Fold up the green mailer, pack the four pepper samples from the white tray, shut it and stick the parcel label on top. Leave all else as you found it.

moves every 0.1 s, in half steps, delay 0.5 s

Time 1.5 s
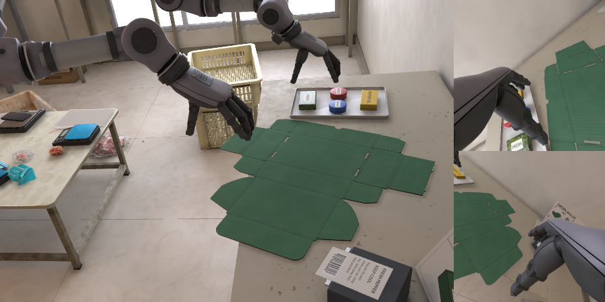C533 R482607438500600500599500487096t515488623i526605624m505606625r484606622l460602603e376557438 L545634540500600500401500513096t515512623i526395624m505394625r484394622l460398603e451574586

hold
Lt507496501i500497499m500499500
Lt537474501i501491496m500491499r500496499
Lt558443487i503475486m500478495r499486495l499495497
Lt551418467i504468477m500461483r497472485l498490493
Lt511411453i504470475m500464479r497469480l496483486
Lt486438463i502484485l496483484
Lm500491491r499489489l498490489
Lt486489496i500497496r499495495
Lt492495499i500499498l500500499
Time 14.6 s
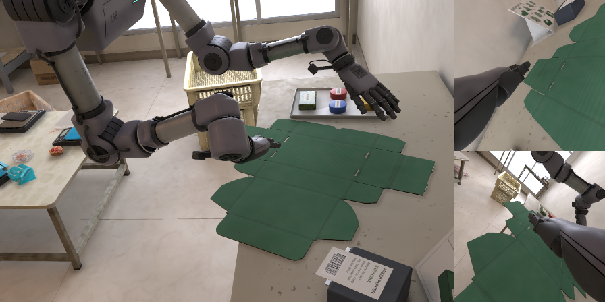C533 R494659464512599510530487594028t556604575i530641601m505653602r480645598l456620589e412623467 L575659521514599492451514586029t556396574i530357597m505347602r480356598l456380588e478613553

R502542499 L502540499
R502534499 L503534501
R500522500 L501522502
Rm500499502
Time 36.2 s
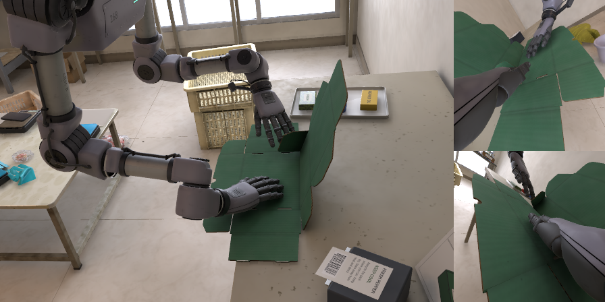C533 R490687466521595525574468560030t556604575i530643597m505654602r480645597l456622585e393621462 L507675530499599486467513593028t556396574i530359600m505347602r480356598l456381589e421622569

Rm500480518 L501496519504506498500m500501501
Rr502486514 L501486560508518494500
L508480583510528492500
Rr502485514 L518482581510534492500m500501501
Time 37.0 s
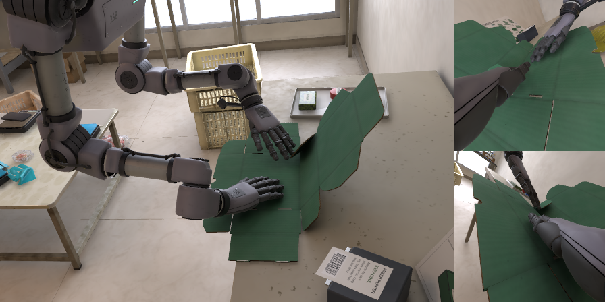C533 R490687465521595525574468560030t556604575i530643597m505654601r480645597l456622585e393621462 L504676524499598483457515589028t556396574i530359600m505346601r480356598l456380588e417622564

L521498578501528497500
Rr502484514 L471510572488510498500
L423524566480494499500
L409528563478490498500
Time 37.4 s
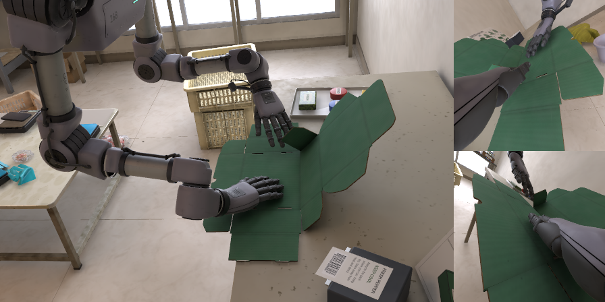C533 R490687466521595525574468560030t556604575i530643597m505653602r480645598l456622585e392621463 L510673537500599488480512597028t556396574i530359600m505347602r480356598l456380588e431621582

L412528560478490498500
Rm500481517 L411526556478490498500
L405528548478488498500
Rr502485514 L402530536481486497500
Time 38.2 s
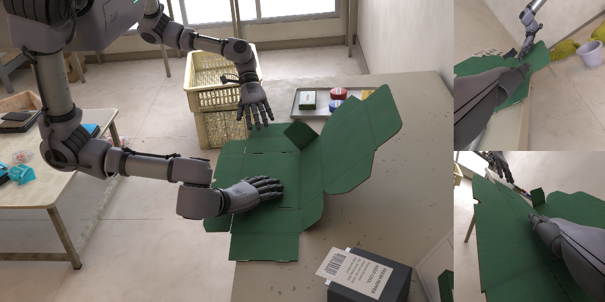C533 R490687466521595525573468560029t556604575i530643597m505653602r480644598l456622585e393621462 L493679562504595470489530595028t556396574i530359600m505347602r480356598l456380588e422600620

L468544433497484499500
L465524415500484500500
L476494436501488502500
L499464483503494501500
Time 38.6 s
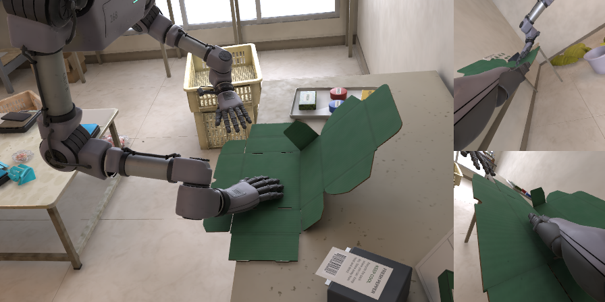C533 R490687466521595525574468560030t556604575i530643597m505654602r480645597l456622585e393621462 L476691564510590458479543588028t556396574i530359600m505347602r480356598l456380588e415600617

L522442521507502501500
Rm500479518 L526432526510508503500
L521432504512510504500m500499499
L514430486513512505500
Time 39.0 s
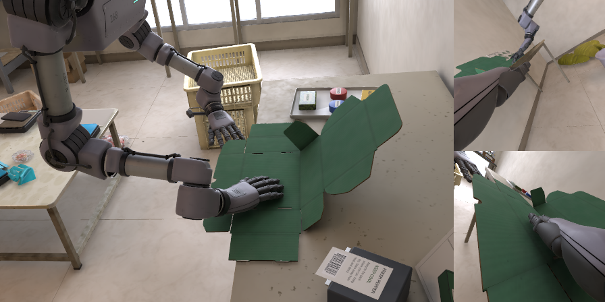C533 R490687466521595525574468560030t556604575i530643597m505654602r480645597l456622585e393621463 L470697550514590458471544585028t556396574i530359600m505347602r480356598l456380588e404606604

L507436465515512505500
L502446452517514504500m500497497
L496466439521512504500
L490484433530510505500m500497497
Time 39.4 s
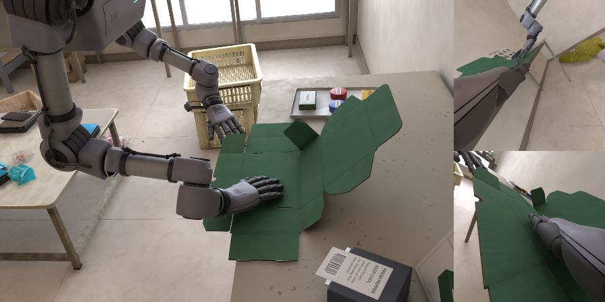C533 R490687466521595525574468560030t556604575i530643597m505654602r480645597l456622585e393621463 L475684551511593464473538589027t556396574i530359600m505348603r480356598l456380588e404600611

L483508433533510506500m500498497
L482530440531510507500m500497496
L486534460524508505500m500500499
L490520480
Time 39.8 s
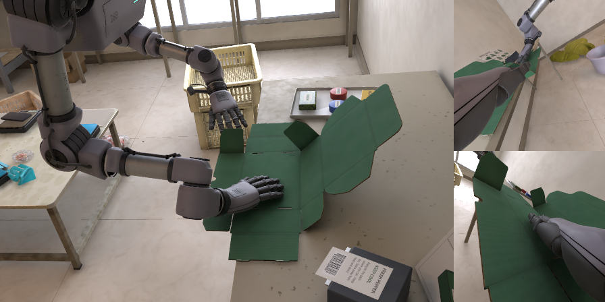C533 R490687466521595525574468560030t556604575i530643597m505653602r480645598l456622585e393621463 L475673542505597475481526595028t556396574i530359600m505347602r480356598l456380588e398605599

hold
Lm500498497
Lm500499498
Lm500498497
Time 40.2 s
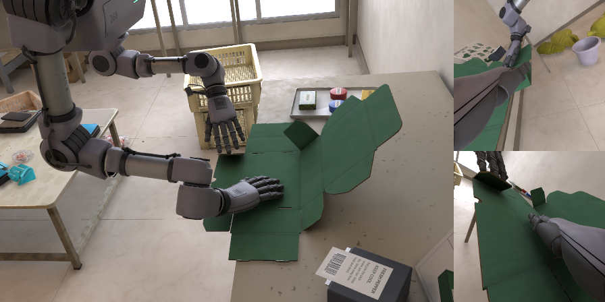C533 R490687466521595524573468560030t556604575i530643597m505653602r480645597l456622585e393621463 L473677531501600495485506599029t556396574i530359600m505345601r480356598l456380588e394612562

Lm500499498
L498492516496500500500m500498496
L504472537488496498500m500499497
L509466559480494498500m500498495
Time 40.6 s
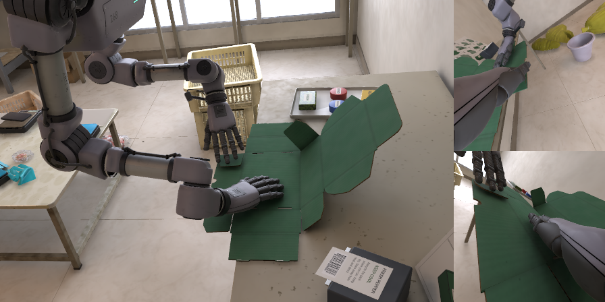C533 R490687466521595525573468560030t556604575i530643597m505653602r480645597l456622585e393621463 L472678530501600496486504599028t556396574i530359600m505347602r480356598l456380588e394612559

L514476570474494495500m500497494
L514494576474494495500m500498496
L512508582479492496500m500501502
L503516570483486496500
Rr502484514 L489524548487474495500
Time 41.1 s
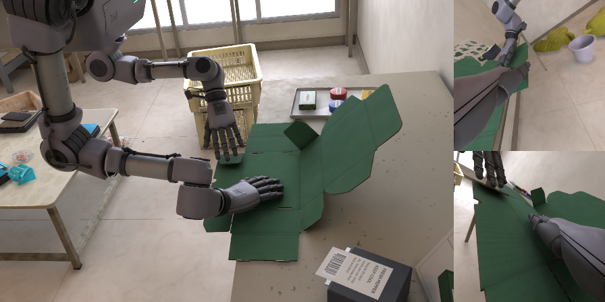C533 R490687466521595525573468560030t556604575i530643597m505653602r480645597l456622585e393621463 L473674534502599490484510598028t556396574i530359600m505347603r480356598l456380588e394611577

L478528526487466495500
L472530522489464494500
L474530521490464496500
L475532519490464496500
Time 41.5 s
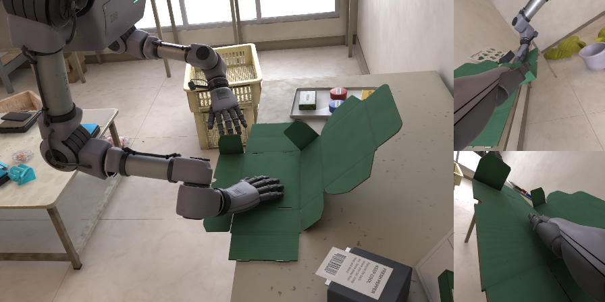C533 R490687466521595525573468560030t556604575i530643597m505653602r480645597l456622585e393621462 L476673548506596474480526594029t556396574i530359600m505345600r480356598l456380588e402599611

L477540507491464495500
Rr502485514 L480550489493464494500
L483562470491464493500
L487568458491464493500
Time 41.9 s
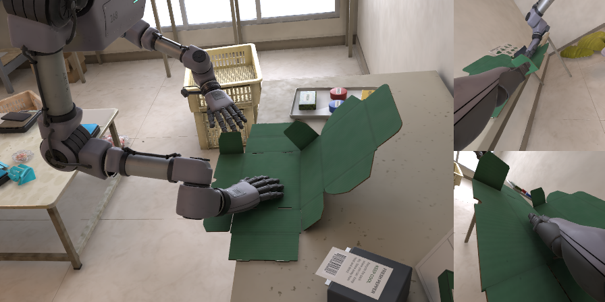C533 R490687466521595525573468560030t556604575i530643597m505653602r480644598l456622585e393621463 L473679553516593468460536584028t556396574i530359600m505347602r480356598l456380588e397593614

L505552465495472493500
L532522478
L545492499500500500500
L532468510501508502500
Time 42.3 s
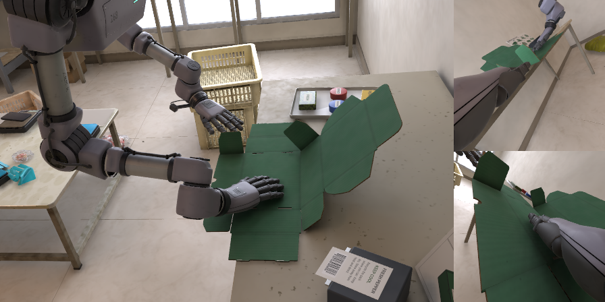C533 R490687466521595525574468560030t556604575i530643597m505653602r480645597l456622585e393621463 L469690551530590468439544566028t556396574i530359600m505347602r480356598l456380588e392597605

L515462522501518502500
L513466527503528501500
L520474527503534501500
L523474525503536503500
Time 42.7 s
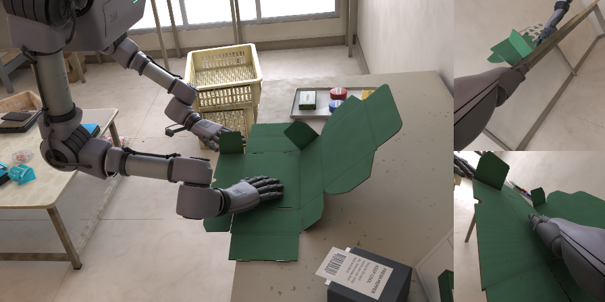C533 R490687466520595525573469560030t556604575i530643597m505654602r480645597l456622585e393621463 L474696545536588469433547557028t556396574i530359600m505347602r480356598l456380588e393603596

L526474526503534503500m500497496
L529470523505534502500m500496495
L532468519505536502500m500495494
Rm499480518r502484515 L532468515506534504500m500496495
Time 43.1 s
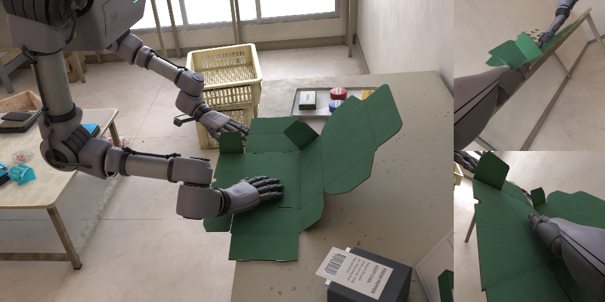C533 R490687466521595525573469560030t556604575i530643597m505654602r480645597l456622585e393621463 L477690549530589466441546567027t556396574i530359600m505349604r480356598l456380588e397601604

L531466511506534504500m500496495
L529462503508534503500m500495494
L525460492512532502500
Rm499479519 L517454478516530502500m500495495
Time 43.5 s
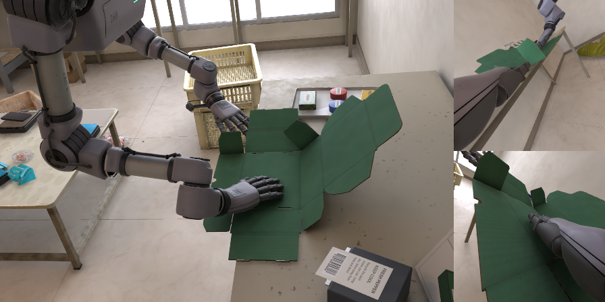C533 R490687466521595525574468560030t556604575i530643597m505653602r480645597l456622585e393621463 L483684553519591463460542581027t556396574i530359600m505349604r480356598l456380588e407601613

L506456463519524503500
L497460451521514504500
Rm499480518 L495484476510502503500m500497496
Rm499481517 L497516525491494499500m500498498
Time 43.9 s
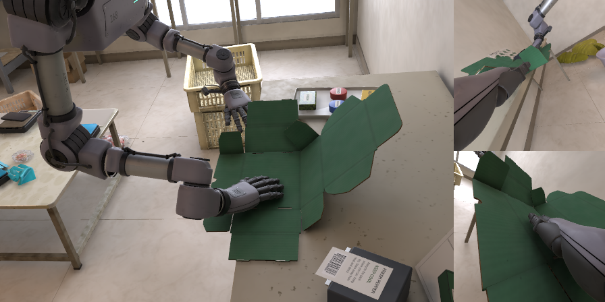C533 R490687466521595525574468560030t556604575i530643597m505654602r480645597l456622585e393621463 L489676553507594466483535592028t556396574i530359600m505348602r480356598l456380588e417602615

L495544561479484496500
L488552555479474496500
L474554532483466496500m500501500
L466552516488462496500m500501501
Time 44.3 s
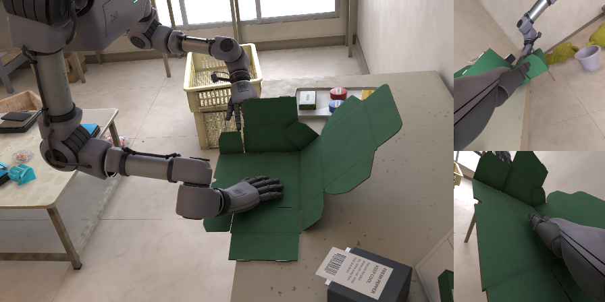C533 R490687466521595525573468560030t556604575i530643597m505654602r480645597l456622585e393621463 L490669546501597477493523597029t556396574i530359600m505345601r480356598l456379588e416609606

L448530511493472499500m500502502
L426494509500492500500m500502502l500500499
Rm499481517 L426452509504514500500
Rr502483514 L448424504504528500500l500500499
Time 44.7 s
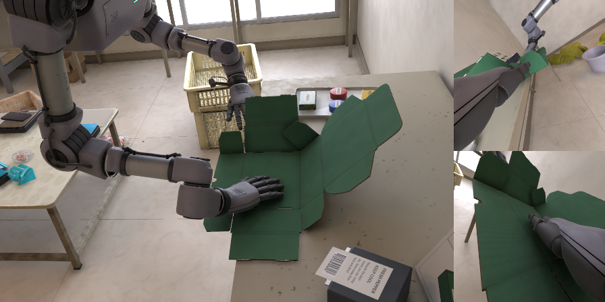C533 R490687466521595525573468560030t556604575i530643597m505654602r480645597l456622585e393621463 L489677554507593465481536591030t556396574i530359600m505344599r480356598l456379588e415601616

L485410495503534501500l499497496
Rm499480517 L509404485501538502500
Rr502483515 L526414468496534502500
Rm499480516r502482515 L534430445493528499500
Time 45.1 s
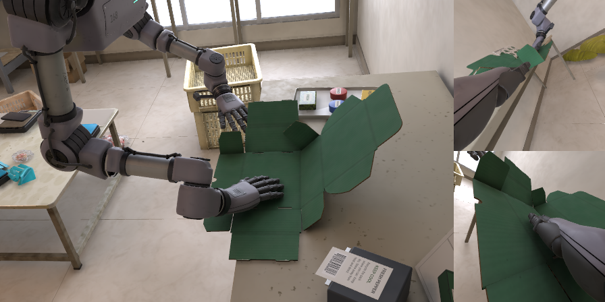C533 R490687466520595525573469560030t556604575i530643597m505654602r480645597l456622585e393621463 L478680556513592463469539587028t556396574i530359600m505346601r480356598l456380589e407593620

Rr502482516 L537452426491520499500
L537466416489514500500
L539472410488510498500
Rm499481516 L537474411488510498500
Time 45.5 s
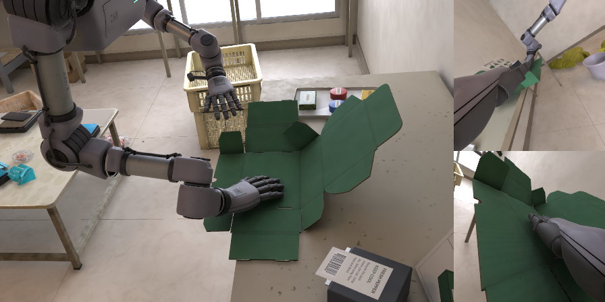C533 R490687466520595525573469560030t556604575i530643597m505654602r480644597l456622585e393621463 L475662553504593463491538592028t556396574i530359600m505347601r480356598l456380589e417584632

Rm499482517 L538474409488510498500
Rm499482517 L540476408489510500500
Rm499481517 L537476411491510499500
Ri500499501m499480518 L539474410490512497500
